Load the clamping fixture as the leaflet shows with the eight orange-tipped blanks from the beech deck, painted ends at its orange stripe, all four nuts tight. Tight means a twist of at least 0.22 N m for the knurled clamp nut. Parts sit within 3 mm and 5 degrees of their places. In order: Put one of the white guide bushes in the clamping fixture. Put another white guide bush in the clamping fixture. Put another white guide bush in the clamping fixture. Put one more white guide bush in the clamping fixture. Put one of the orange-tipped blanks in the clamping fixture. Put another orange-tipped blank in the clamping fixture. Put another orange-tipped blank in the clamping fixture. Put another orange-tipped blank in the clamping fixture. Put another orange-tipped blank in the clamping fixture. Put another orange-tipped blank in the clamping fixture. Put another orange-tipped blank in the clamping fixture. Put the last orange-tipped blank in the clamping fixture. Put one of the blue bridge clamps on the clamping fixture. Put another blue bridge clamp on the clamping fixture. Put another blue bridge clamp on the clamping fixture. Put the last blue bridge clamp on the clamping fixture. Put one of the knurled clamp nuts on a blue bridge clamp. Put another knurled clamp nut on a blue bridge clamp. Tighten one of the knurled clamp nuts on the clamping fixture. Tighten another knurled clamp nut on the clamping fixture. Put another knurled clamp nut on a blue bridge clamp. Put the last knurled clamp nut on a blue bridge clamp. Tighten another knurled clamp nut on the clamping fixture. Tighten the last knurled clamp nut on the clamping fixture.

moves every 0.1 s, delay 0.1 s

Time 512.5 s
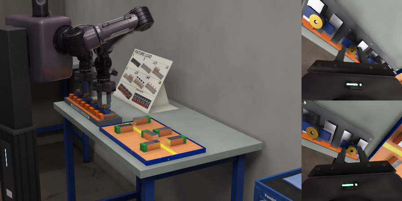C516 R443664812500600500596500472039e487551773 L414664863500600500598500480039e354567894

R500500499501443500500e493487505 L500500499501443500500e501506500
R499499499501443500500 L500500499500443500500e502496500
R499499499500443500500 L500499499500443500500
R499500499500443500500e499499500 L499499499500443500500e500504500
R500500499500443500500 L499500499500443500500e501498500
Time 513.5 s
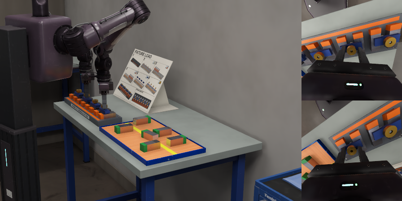C516 R443664812500600500472500596039e483543776 L414664862500600500464500593039e354568894

R500500500500473499500 L499500499500473500500
R500500499500491500500
L500499499500499500500
hold
hold
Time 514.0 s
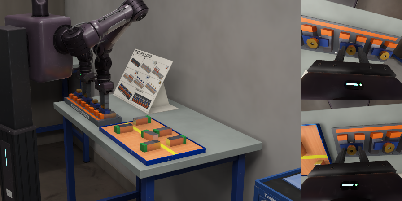C516 R443664812500600500449500586039e482542776 L414664863500600500442500582039e354569894

hold
R499500499500500500478 L499499499500500500478
hold
hold
hold
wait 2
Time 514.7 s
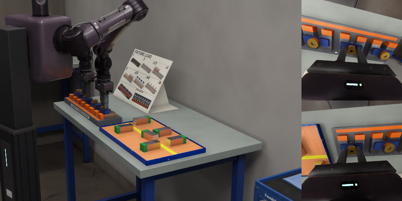C516 R443664812500600500449500586029e482542777 L414664862500600500443500582029e354569894

R499499499500510500500 L499500501501510500500
R499499499500529500500 L499500501501529500500
R499499499500544500500 L499500501500544500500e503490499
R499499499500552500500 L499500500500553500500
R499499499500556500500 L499500500501557500500
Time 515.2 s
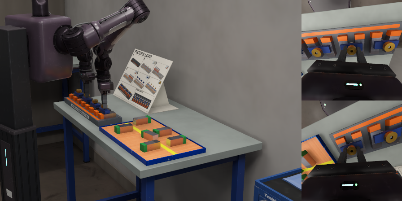C516 R443665812500600500496500600029e485546775 L414664862500600500487500599029e355566894

R499499499500557500500 L499500500500557500500
R499499499500558500500e507511494 L499500500500557500500e505489498
R499499499500558500500 L499500499500558499500
R499499500500557500500 L499500499500557500500
R499499500501557500500e506511495 L499500499500557500500e506489497
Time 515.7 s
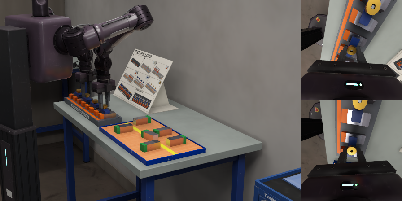C516 R443665812500600500587500549029e489553772 L414664863500600500583500557029e357561893

R500499500501557500500 L499500499500557500500
R500499500500557500500 L498500499501557500500
R500499500500557500500e504511496 L498500499500557500500e506489496
R500499500501558500500 L498500499500558500500
R500499500501557500500 L498500499500558500500
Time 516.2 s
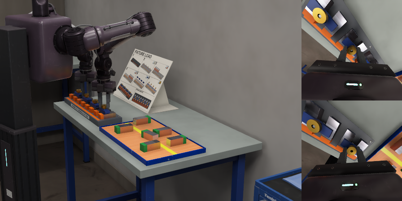C516 R443665812500600500584500446029e491560769 L415664863500600500588500453029e359554891

R500499500500557500500e503510496 L497500499500557500500e502497499
R500499499500557500500 L497500499500557500500
R500499499500557499500 L497500499500557500500e499502501
R500499499500558499500 L497500499500557500500
R500499499500558500500e502508496 L497500500500558500500e502501499
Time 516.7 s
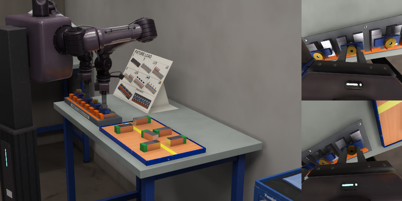C516 R443665812500600500491500400029e493566767 L415664862501600500500500400029e360553890

R500499499500557500500 L497500500500558501500e500503501
R500499499500557499500 L497500500501557501500
R500499499500557500500e499498501 L497500501501557500500e500503501
R500499499500557500500 L497500501500557500500
R500499499500555500500e500503499 L497500501501554500500
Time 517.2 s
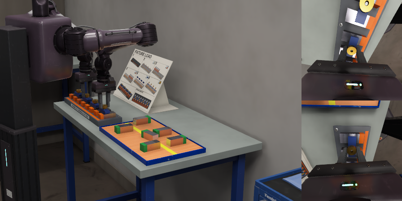C516 R443665812500600501407500462029e493568767 L415664862501600499411500455029e360553890

R500499499500550500500 L498500501501550500500
R500499499499536500500 L498500501501537501500
R500499499499517500500 L498500501501517500500
hold
hold
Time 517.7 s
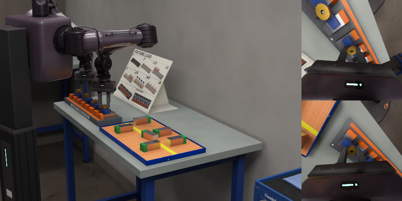C516 R443665812500600500403500526029e494570766 L415665862500600499402501518029e361550889

R500499499500500500511 L498500501501499500510
hold
hold
hold
hold
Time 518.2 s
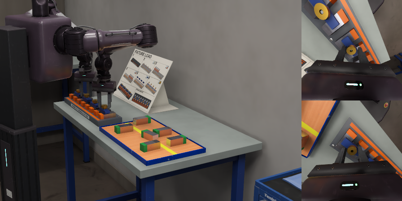C516 R443665812500600500403500526040e494570766 L414665863500600500402500517039e361550889

hold
R498500499500496500500 L500499499500497500500
R499500499500480500500 L500499499500481500500
R499500499500462499500e499493503 L499499499500462500500
R499499499500451499500 L499499499500451500500
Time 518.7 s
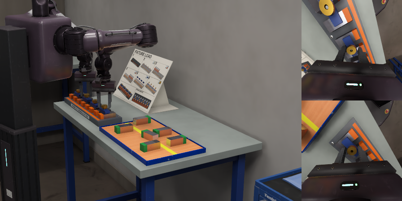C516 R443665812500600500400500505040e494570766 L414665862500600500400500497039e361551889

R499499500500446500500e498489503 L499499500500446500500e498510504
R499499499500443500500 L500499500500443500500
R500500499500443500500 L500500499500443500500
R500500499500443500500e498490502 L499500499500443500500
R499499500500443500500 L499499499501443500500e498509502
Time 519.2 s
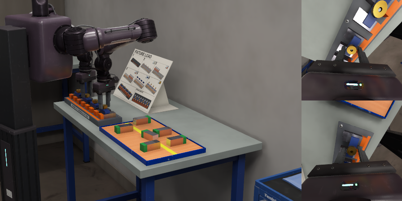C516 R443665812500600500446500416040e493565768 L414665863500600500453500412039e358557892

R499499499500443500500 L499499499500443500500
R499499499500443500500 L499499499500443500500
R499499499500443500500e496488505 L499500499500443500500
R499500499500443500500 L500500499500443500500
R500499499501443500500 L500500499500443500500
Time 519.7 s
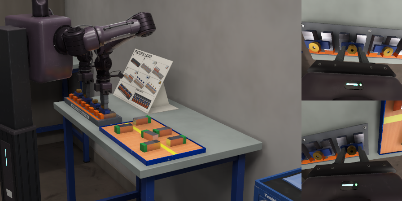C516 R443665812500600500559500419040e490557771 L414665863500600500565500424039e355564894

R500499499500443500500e495488504 L500500499501443500500e499508501
R500499499500443500500 L499499499501443500500
R499499499500443500500 L499499499500443500500
R499500499500443500500e494488505 L499499499500443500500e499508501
R499500500500443500500 L500500499500443500500e504497499
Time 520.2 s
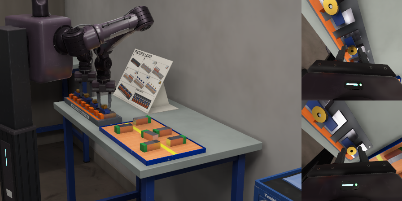C516 R443665812500600500599500515040e487550773 L414665863500600500597500523039e354569894

R500499499500443500500e500499500 L500499499500443500500
R500499499500443500500 L500499499500443500500
R500500499500443500500e501502499 L499500498500443500500e502500501
R500500499500443500500 L499499499500443500500e503495499
R499500498500443500500e499498501 L499499499500443500500
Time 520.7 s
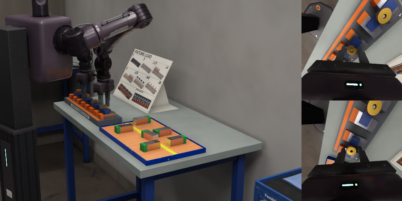C516 R443665812500600500543500590040e487549773 L414665863500600500535500594039e354569894

R499499499500444500500e503505498 L499499499500444500500e502501501
R499499500500448500500 L500499500500448500500e503498499
R500500499500455500500 L500499499500455500500
R500499499500473500500 L499500499500473500500e501501500
R499499499500491500500 L499500499500491500500
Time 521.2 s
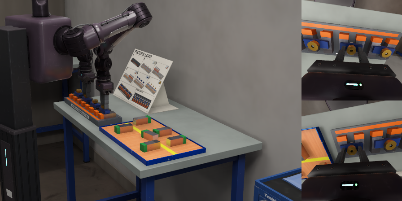C516 R443665812500600500450500587040e486548774 L414665863500600500443500582039e354569894

hold
hold
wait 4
R500499498
hold
hold
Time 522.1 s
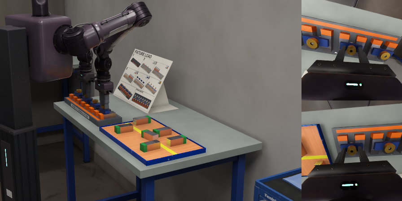C516 R443665811500600500450500586040e486548774 L414665863500600500443500582039e354568894

hold
R499500500500500500477 L499499499500500500478
hold
hold
hold
hold
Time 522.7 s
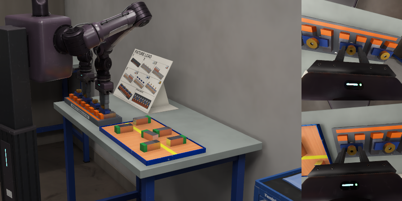C516 R443665812500600500450500586038e486548774 L414665863500600500443500582036e354568894

hold
R500499498
hold
R500499498500510500500 L499499500501510500500
R500499498500529500500 L499499500501529500500
R500499498500544500500 L499499500500544500500
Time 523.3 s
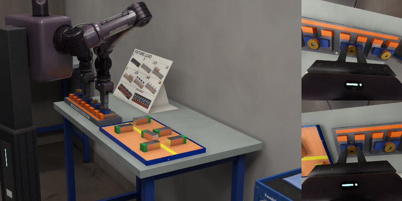C516 R443665812500600500455500589029e486548774 L414665862500600500448500585029e354568894

R500499498500553500500 L499499500501553500500e503491499
R500499498500557500500 L499499500501556500500
R500499499500558500500e505511496 L499499500500557500500e505489497
R500499499500557500500 L499499500500557500500
R500499499500557500500 L499500500501557500500
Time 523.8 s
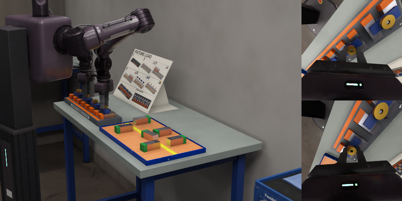C516 R443665812500600500558500582029e490556771 L414665862500600500551500586029e356563893

R500499499500557500500 L499499499501557500500e506488497
R500499499500557500500 L499499499500557500500
R500499499500557500500e502509498 L498500499500557500500
R500499499500557500500 L498500499500557500500
R500499499500557500500 L498500499500558500500
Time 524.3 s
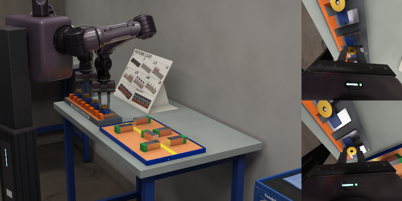C516 R443665812500600500599500487029e492562769 L415665863500600500600500495029e358557892

R500499499500558500500 L498500499500558500500e507489495
R500499499500557500500 L498500499500557500500
R500499499500557500500e502508497 L498500499500557500500e501498499
R500499499500557500500 L497500499500557500500
R500499499500557499500e502507497 L497500499500557500500e498502502
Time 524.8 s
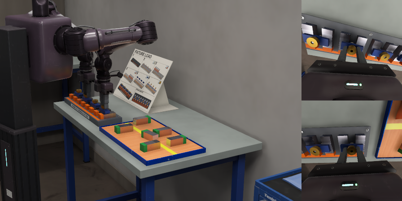C516 R443665812500600500534500406029e493568767 L415665862500600500541500409029e360553890

R501499498500557500500e499497500 L497500500500557500500
R501499498500557500500 L497500500500557500500e499502501
R501499498500557499500 L497500500500557500500
R499499499500558500500e499499502 L497500500500557500500e502498499
R499499499500558500500e499495503 L497500500501557500500e501503500
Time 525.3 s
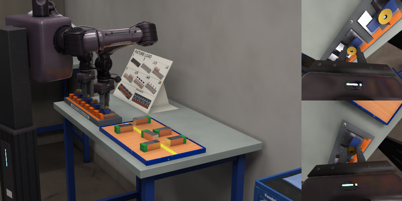C516 R443665811500600500432500426027e493568766 L415665862501600500439500421029e360553890

R499500500500557500500 L497500501501558500500
R499500500500554500500e500507500 L498500501501555500500
R500500500500550500500 L498500501501550500500
R500500500500536500500 L498500501501536500500
R500499500500517500500 L498500501501516500500
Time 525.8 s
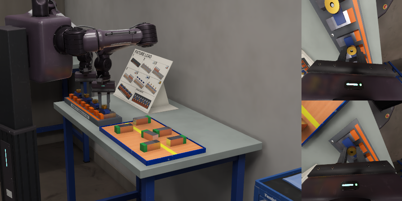C516 R443665811500600500402500517027e494570766 L415665862500600499400500510029e362550889

hold
hold
R501499500500499500512 L498499501501500500510
hold
hold
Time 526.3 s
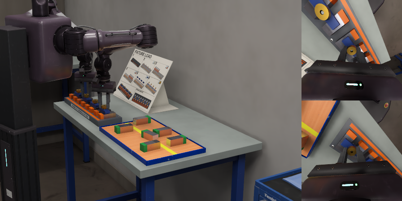C516 R443665811500600500403500525027e494571766 L415665862500600500402500518029e362549889

R501499500500500500500
hold
hold
R498500499500496500500 L500500499500496500500
R498500499500480500500 L500500499500480500500
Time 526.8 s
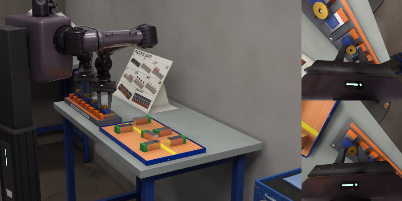C516 R443665811500600500403500524039e494570766 L414665863500600500401500515039e362550889

R499499499500463500500e499494502 L499499499500463500500
R500499500500451500500 L499499499500451500500
R499500499500445500500e497489505 L499499499500445500500
R499500499500443500500 L499500499500443500500
R499499499500443500500 L499500499500443500500
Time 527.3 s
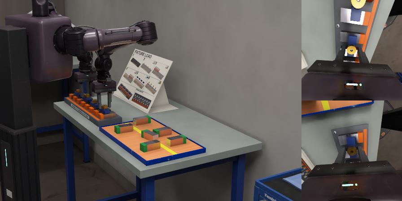C516 R443665811500600500422500438039e493566767 L414665863500600500427500432039e359556891

R499499499500443500500 L499500499500443500500
R499499499500443500500e497489504 L500499500501443500500e499510502
R500499499500442500500 L500499499501443500500
R500499499500443500500 L500499499500443500500
R499500499501443500500e496488504 L499500499500443500500e497510502
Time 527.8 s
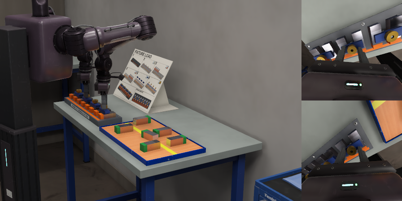C516 R443665811500600500519500402039e492561769 L414665863500600500527500404039e356562893

R499500499501443500500 L499500499500443500500
R499499499500443500500 L499499499500443500500
R499499499500443500500 L499499499500443500500e498510501
R500499500500443500500e494487506 L499500499501443500500
R500500499500443499500 L500500499501443500500
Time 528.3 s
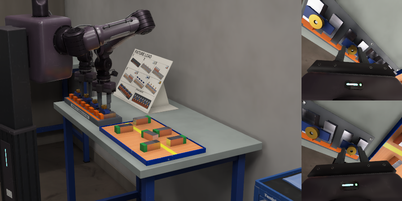C516 R443665811500600500592500461039e490556771 L414665863500600500595500469039e355566894

R500500499501443500500 L499499499500442500500
R499499499500443500500e494488504 L499500499500442500500e501501501
R500499499500443500500e497495502 L500499499500443500500e503495499
R499499499500443500500 L500499499500443500500
R500500499500443500500e499498501 L500499498500443500500e501502500
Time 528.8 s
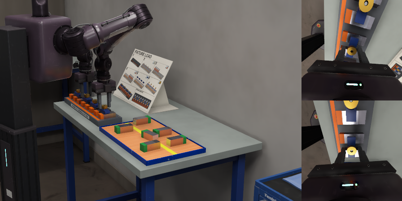C516 R443665811500600500570500572039e487549773 L414665863500600500563500578039e354569894

R500500499500442500500e502503499 L499500499500443500500e503496499
R499499499500443500500 L499499499500443500500
R499499499500444500500 L500499499500444500500
R499499499500448500500 L499500499500448500500e498507501
R500500499500455500500 L499500499500455500500
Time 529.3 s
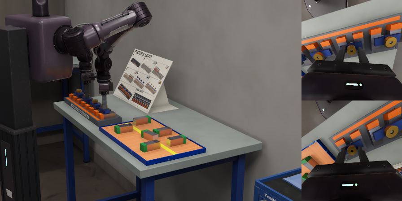C516 R443665811500600500480500598039e486548774 L414665862500600500472500596039e354570894

R500500499500473500500 L499499499500474500500
R500499499 L499499499500491500500
L500499499
hold
hold
hold
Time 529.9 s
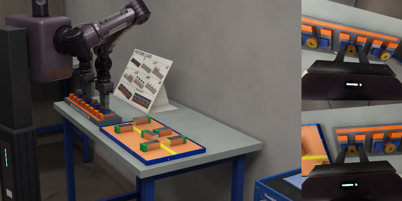C516 R443665811500600500450500586039e484545775 L414665863500600500442500582039e353572894

R499500499500500500478 L499500499500500500478
hold
hold
hold
hold
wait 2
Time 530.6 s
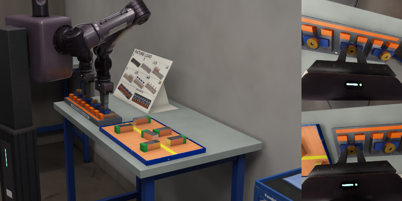C516 R443665812500600500450500586027e484545775 L414665862500600499442501582029e353572894

hold
R500499498500510500500 L499499500501511500500
R500499498500529500500 L499499500501529500500
R500499498500544500500 L499499500501544500500e504493499
R500499498500553500500 L499499500501553500500
R500499498500557500500 L499499500501557500500e504490499
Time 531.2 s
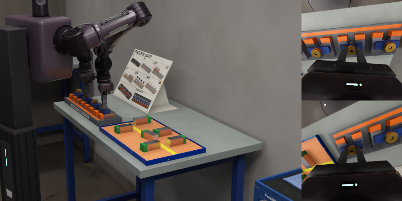C516 R443665812500600500496500600027e487550773 L414665862500600499488501599029e354570894

R500499499500557500500 L499499500501557500500
R500499499500557500500e505511496 L499499500501557500500e506489499
R500500499500558500500 L499499500501557500500
R500500499500557500500 L499499499501557500500
R500500499500557500500e505511495 L499499499501557499500e505489498
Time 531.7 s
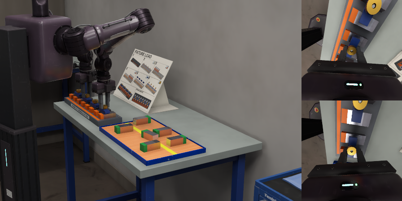C516 R443665812500600500587500550027e490557771 L414665863500600500582500557029e356565894

R500500499500558500500 L498499499500558499500
R500500499500557500500 L498499499500557500500
R500500499500557500500e504510495 L498499499500557500500e506489497
R500500499500557500500 L498499499500557500500
R500500499500557500500 L498499499501557500500
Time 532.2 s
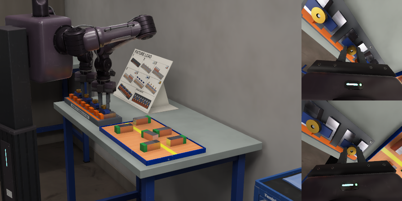C516 R443665812500600500584500446027e492562769 L415665863500600500588500453029e358558892

R500500499500557500500 L498499499500557500500
R500500498501557500500e503509495 L497499499500558500500e506487495
R500500498501557500500 L497499499500558500500
R500500498500557500500 L497499500500557500500e501497499
R500500498500557500500e502508496 L497499500500557500500
